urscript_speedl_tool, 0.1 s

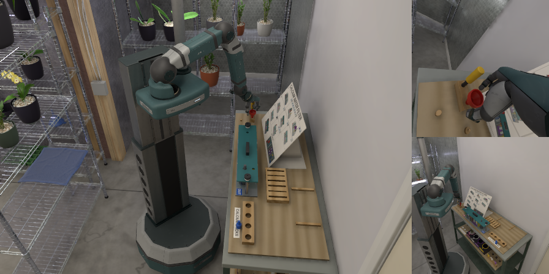R 244 1149 1641, 1 100 1, 82 -2 57, 36, tips 15 12 124, 15 81 125, 7 43 74. Base. Camera 1236, -2 63 77, 100 3 0

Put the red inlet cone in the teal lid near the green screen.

speedl(in_tool([0.000, 0.001, 0.004, 0.00, 0.00, 0.00]), a=5)
rq_move(160)
set_thumb([0.000, 0.000, 0.000])
set_index([0.000, 0.000, 0.000])
set_middle([0.000, 0.000, 0.000])
set_base([0.000, 0.000, 0.00])
